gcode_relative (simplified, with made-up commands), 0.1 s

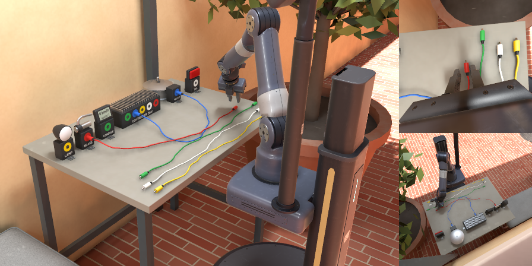R 435 -315 59, 12 -46 -88, -97 -25 0, 26. Base. Camera -562 1315 886, 52 -72 -46, -81 -59 1

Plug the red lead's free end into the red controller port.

G91 G1 X0.0 Y-0.4 Z-2.2 A0.0 B0.0 C-1.0 S25.9
